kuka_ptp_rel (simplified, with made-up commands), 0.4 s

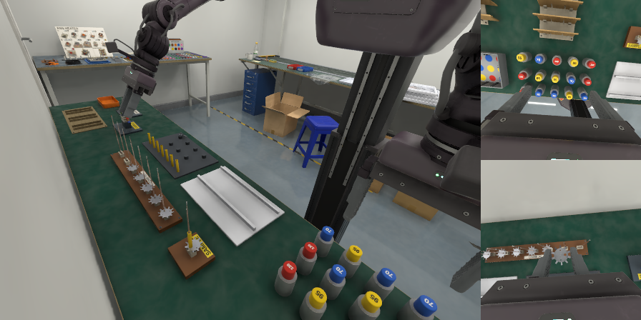R joints 37 83 -60 101 -36 -15 -83, 515 -442 183, 53 0 -85, -1 -100 0, 35. L joints 100 56 -116 116 -72 -3 149, 406 238 217, 0 0 -100, 0 -100 0, 110. Torso joints 874. Base. Camera 673 229 430, -57 -61 -54, -75 65 6

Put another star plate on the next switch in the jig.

R: PTP_REL {A1 6.64, A2 -4.20, A3 -4.32, A4 -4.92, A5 -2.07, A6 0.15, A7 -1.08}
R: GRIP(22.2)
L: PTP_REL {A1 0.10, A2 0.06, A3 0.06, A4 0.13, A5 -0.11, A6 0.05, A7 0.07}
